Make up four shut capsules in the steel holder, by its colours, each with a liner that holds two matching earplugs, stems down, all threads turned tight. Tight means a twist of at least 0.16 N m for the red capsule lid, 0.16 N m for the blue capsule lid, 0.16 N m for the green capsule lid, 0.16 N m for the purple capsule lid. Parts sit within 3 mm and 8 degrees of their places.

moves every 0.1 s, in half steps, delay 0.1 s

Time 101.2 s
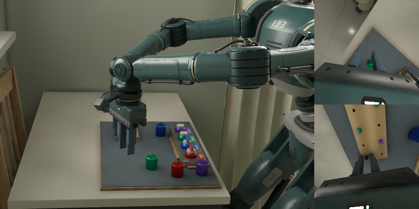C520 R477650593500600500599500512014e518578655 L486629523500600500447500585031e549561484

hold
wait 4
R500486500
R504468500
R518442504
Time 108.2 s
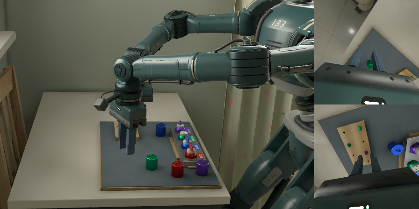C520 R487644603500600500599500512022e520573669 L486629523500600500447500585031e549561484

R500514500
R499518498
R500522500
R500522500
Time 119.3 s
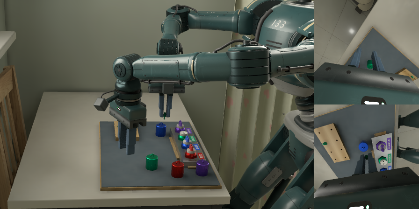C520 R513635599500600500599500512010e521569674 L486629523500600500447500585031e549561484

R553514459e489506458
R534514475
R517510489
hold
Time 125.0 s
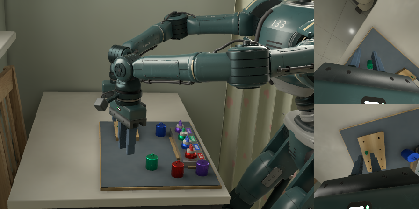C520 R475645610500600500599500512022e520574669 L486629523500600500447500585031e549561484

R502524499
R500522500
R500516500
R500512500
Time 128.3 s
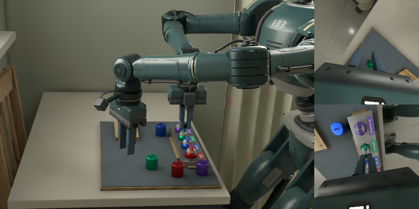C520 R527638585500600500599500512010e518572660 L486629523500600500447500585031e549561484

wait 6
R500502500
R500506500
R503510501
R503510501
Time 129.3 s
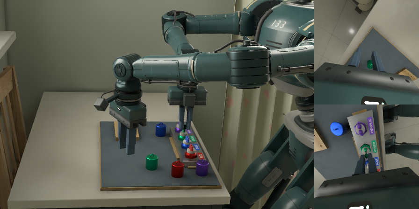C520 R527639585500600500599500512010e518572660 L486629523500600500447500585031e549561484

R500508500
R499506498
R500508500
R500510500
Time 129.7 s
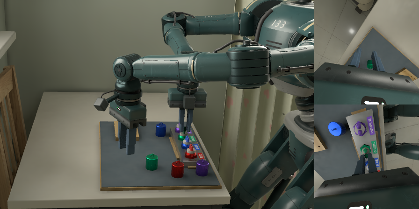C520 R527641585500600500599500513010e518573660 L486629523500600500447500585031e549561484

R498510501
R498512501
R500510500
hold
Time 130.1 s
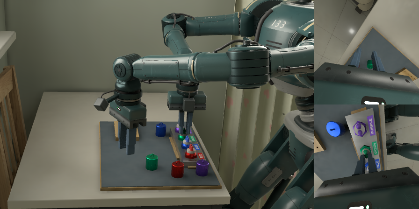C520 R527643585500600500599500512010e518574660 L486629523500600500447500585031e549561484

R500500500
hold
hold
hold
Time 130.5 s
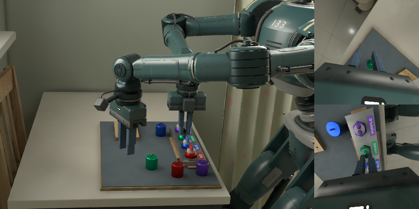C520 R527643585500600500599500512010e518574659 L486630523500600500447500585031e549561484

hold
hold
R500500500500500500507
hold
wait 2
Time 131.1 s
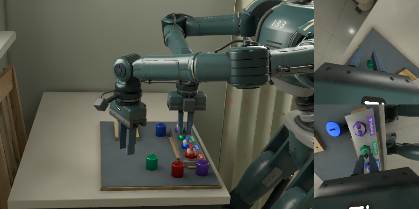C520 R527643585500600500599500512017e518574659 L486629523500600500447500585031e549561484

R500494500
R500482500
R500468500500498500500
R497456504500492500500
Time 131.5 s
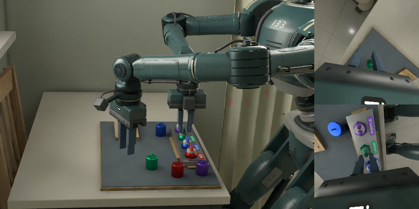C520 R527641585500600500599500513017e518574660 L486629523500600500447500585031e549561484

R493458508500476500529
R485476518500452500500
R476492527500430500500
R470500532500410500500
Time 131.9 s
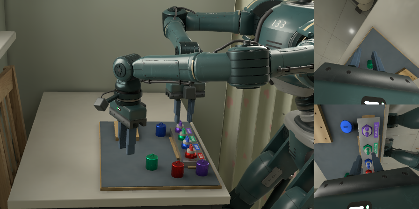C520 R525634588500600500593500536034e518569662 L486629523500600500447500585031e549561484

R467500536500398500500
R466500537500394500500
R466500537500394500500
R466504537500394500500
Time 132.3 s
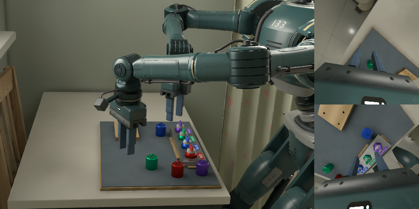C520 R518634595500600500546500589046e520568670 L486629523500600500447500585031e549561484

R467510539500394500500e511490533
R469524535500400500500
R475530530500416500500
R482530521500440500500
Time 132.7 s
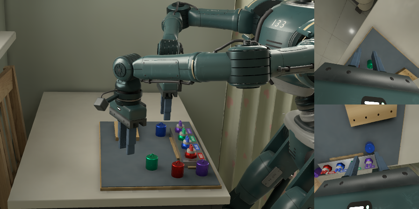C520 R511637603500600500476500597046e522567676 L486629523500600500447500585031e549561484

R489520513500464500500
R496510505500484500500
R498502501
hold
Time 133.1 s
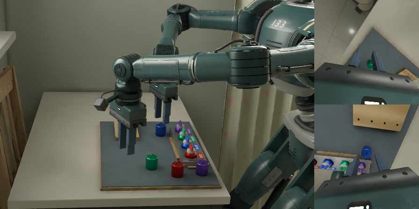C520 R509641605500600500454500589046e523568678 L486629523500600500447500585031e549561484

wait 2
R500504500
R500510500
R500520500
R500526500
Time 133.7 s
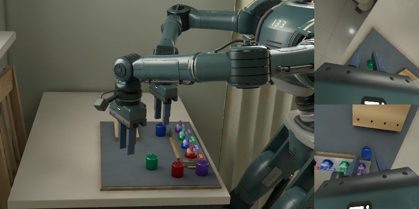C520 R509642605500600500454500589046e523569678 L486629523500600500447500585031e549561484

R500530500
R499530498
R499524498
R500516500
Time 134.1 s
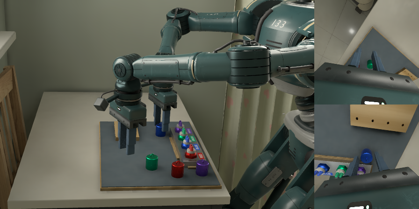C520 R509648605500600500454500589046e523573677 L486629523500600500447500585031e549561484

hold
hold
hold
R500500500500500500470
hold
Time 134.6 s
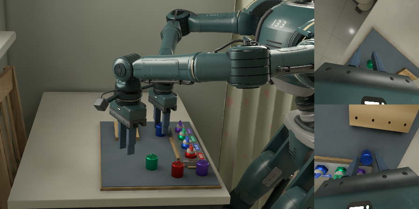C520 R509649605500600500454500589046e523573677 L486629523500600500447500585031e549561484

hold
hold
hold
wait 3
R500486500
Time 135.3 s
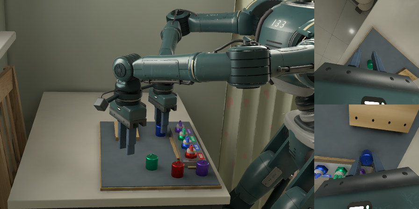C520 R509649605500600500454500589033e523573677 L486629523500600500447500585031e549561484

R503468496500498500500
R509442484500492500500
R520424466502486499500
R533424443500474500500
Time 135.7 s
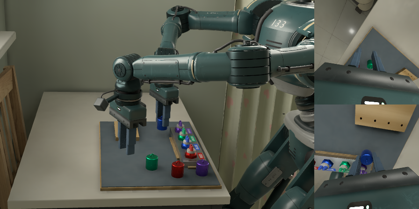C520 R510641603500600500451500587033e522570677 L486629523500600500447500585031e549561484

R544438426500466500500
R551462418500460500500
R551486415500460500500e481490412
R550506416500462500500e486500412
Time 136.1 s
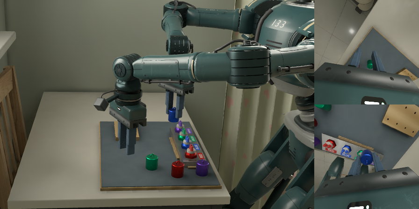C520 R521630586500600500429500570033e518564660 L486629523500600500447500585031e549561484

R545518425500466500500e491506416
R534522445499474498500e497512440
R520518466499484498500e499512462
R509510484e500510484
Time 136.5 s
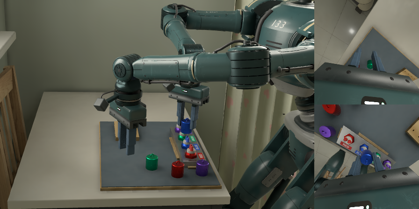C520 R528633574500600500417500556033e517565648 L486630523500600500447500585031e549561484

R504504495500498500500
hold
hold
hold
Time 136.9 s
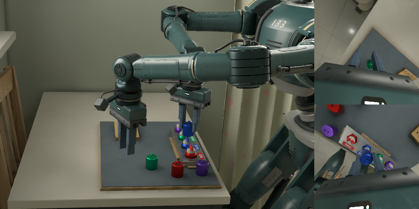C520 R529634573500600500416500555033e517566646 L486630523500600500447500585031e549561484

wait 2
R499500498
hold
R499504498
R499506498
R500508500
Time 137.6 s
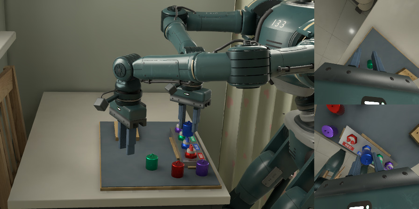C520 R529635572500600501416500555033e517567646 L486629523500600500447500585031e549561484

R500510500
R500512500498500501500
R500512500
R500512500
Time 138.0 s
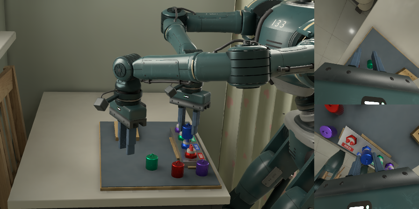C520 R528636572500600500416500555033e517568646 L486629523500600500447500585031e549561484

R500512500
R500512500
R500510500
R500510500
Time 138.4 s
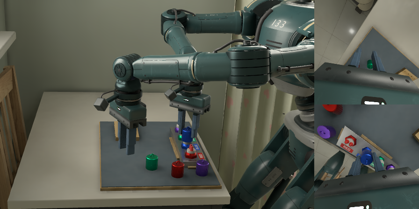C520 R528639572500600500416500555033e517569646 L486629523500600500447500585031e549561484

R500508500
R500506500
R500506500
hold
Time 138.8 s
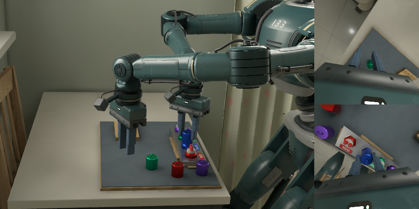C520 R528641572500600500416500555033e517570646 L486629523500600500447500585031e549561484

hold
R500502500
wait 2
R500502500500520500500
R500502500500558500500
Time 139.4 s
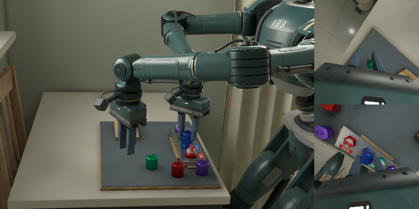C520 R528641572500600500416500555033e517570646 L486629523500600500447500585031e549561484

R500502500500586500500
R500502500500596500500
R500500500500598500500
R500502500500600500500
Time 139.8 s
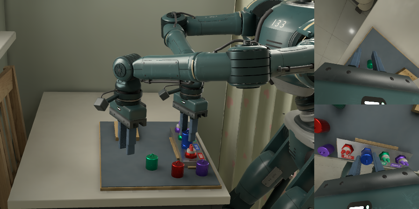C520 R529641572500600500454500589033e517572646 L486629523500600500447500585031e549561484

R500502500500598500500
R500502500500596500500
R499500498500596500500
R499500498500598500500
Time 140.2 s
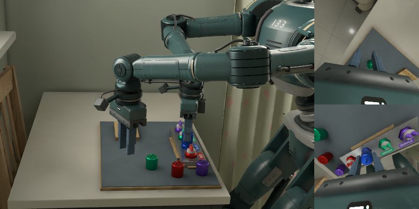C520 R529641572500600500522500597033e517574646 L486629523500600500447500585031e549561484

R500502500500598500500
R500502500500598500500
R500502500500596500500
R499500498501596502500
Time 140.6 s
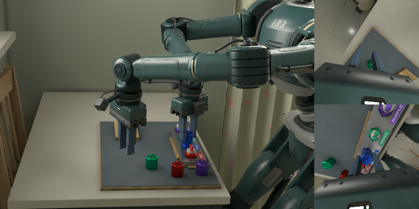C520 R529641572500600500585500553033e518577647 L486629523500600500447500585031e549561484

R499502498501598502500
R499502498500598500500
R500500500498596501500
R500500500498598501500
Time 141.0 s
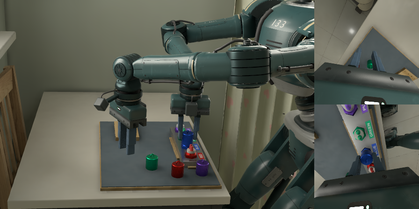C520 R529641572500600500600500495033e518579647 L486629523500600500447500585031e549561484

R499502498500598500500
R499502498500596500500
R499502498501598502500
R499502498501598502500
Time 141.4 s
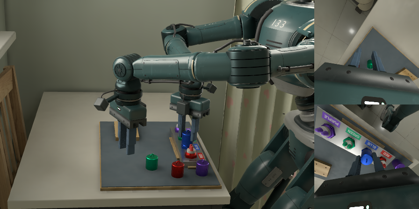C520 R529641572500600500568500426033e519583647 L486629523500600500447500585031e549561484

R499500498500598500500
R499502498498596501500
R499502498498596501500
R499502498500598500500
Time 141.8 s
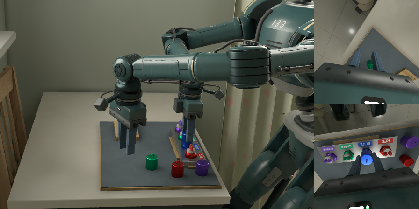C520 R529641573500600500505500400033e520587648 L486629523500600500447500585031e549561484

R499500498500598500500
R499502498500598500500
R499502498499598503500
R499502498499596503500
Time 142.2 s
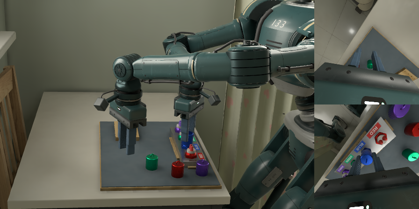C520 R529641573501600500438501421033e521591648 L486629523500600500447500585031e549561484

R499502498498572501500
R499502498500536500500
hold
hold
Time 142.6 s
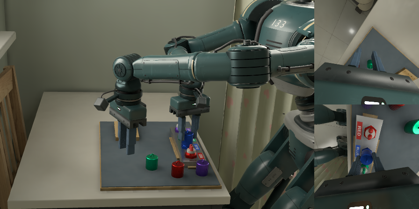C520 R529641573500600501412500453033e522593647 L486629523500600500447500585031e549561484

R500500500500500500500
hold
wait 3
R499500498500496500510
R499502498498488501508
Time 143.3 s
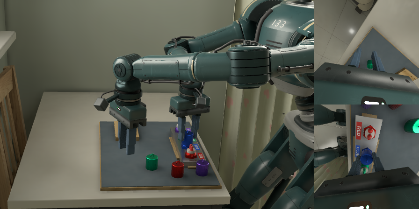C520 R529641573500600501412500453033e522593647 L486629523500600500447500585031e549561484

R499502498497452499500
R500500500499412498500
R500500500500392500500
R500500500500388500500
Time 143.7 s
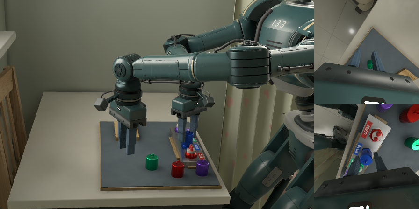C520 R528642572500600500447500415041e521590648 L486629523500600500447500585031e549561484

R500500500500388500500
R501500502500388500500
R501500502500388500500
R500500500500386500500
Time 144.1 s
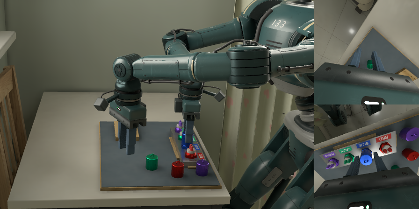C520 R529642572500600500515500401041e520587648 L486629523500600500447500585031e549561484

R500500500499386498500
R500500500499386498500
R500500500500388500500
R500500500500388500500
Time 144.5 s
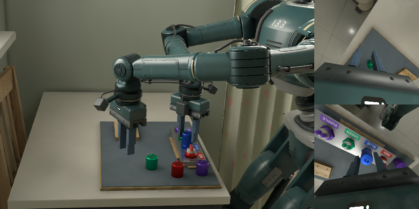C520 R528642572500600500582500443041e519583648 L486629523500600500447500585031e549561484

R500500500500386500500
R500500500500386500500
R500500500500388500500
R500500500499388498500
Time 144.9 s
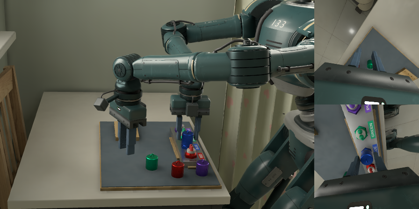C520 R528642572500600500598500520041e518579647 L486629523500600500447500585031e549561484

R500498500499388498500
R500500500500388500500
R500500500500386500500
R500500500500386500500
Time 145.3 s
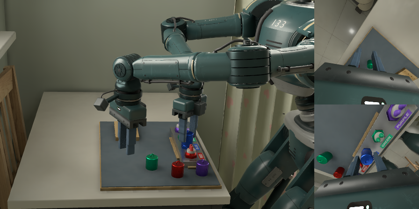C520 R529642572500600500544500590041e517575647 L486629523500600500447500585031e549561484

R500500500500388500500
R500500500500388500500
R500500500500388500500
R500500500502386499500
